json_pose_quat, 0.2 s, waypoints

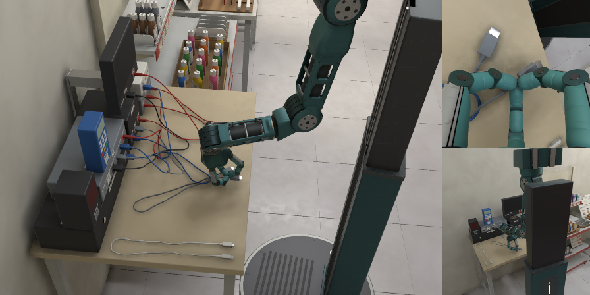R 317 55 27, -37 -10 -92, -68 71 19, 4, tips 0 -9 137, 11 6 134, -9 5 136. Base. Camera 69 1140 1220, 18 -70 -69, -97 -26 1
{"arm": {"position": [0.317, 0.055, 0.027], "rotation": [0.193, 0.380, -0.904, -0.025], "gripper": 0.004, "thumb": [0.000, -0.009, 0.137], "index": [0.011, 0.006, 0.134], "middle": [-0.009, 0.005, 0.136]}, "base": [0.000, 0.000, 0.000]}

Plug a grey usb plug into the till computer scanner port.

{"arm": {"position": [0.314, 0.067, 0.027], "rotation": [0.190, 0.313, -0.930, -0.039], "gripper": 0.000, "thumb": [0.000, -0.005, 0.134], "index": [0.011, 0.007, 0.134], "middle": [-0.004, 0.002, 0.133]}}
